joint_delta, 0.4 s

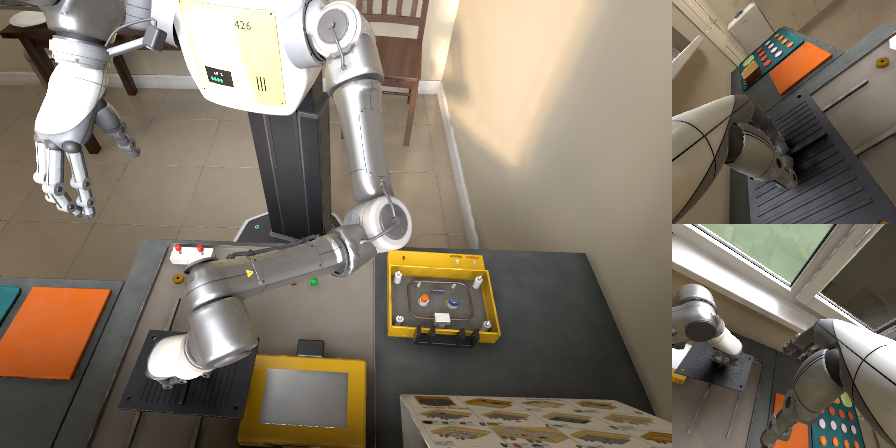R joints 106 40 -66 98 -104 94 -100, 561 38 442, 0 0 -100, 100 0 0, 104, tips 9 -10 133, 25 112 135, 7 113 135, -11 113 131. L joints 46 33 -30 88 73 -79 -34, 695 142 118, 1 0 -100, -25 97 0, 0, tips 18 -41 123, 19 -59 123, 7 -48 67, -11 -47 60. Torso joints 722. Base. Camera 856 467 836, -61 -20 -77, -30 95 0

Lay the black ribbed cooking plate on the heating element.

L414574539643526479534500t502479489i504519488m500500500r500500500 B500500500
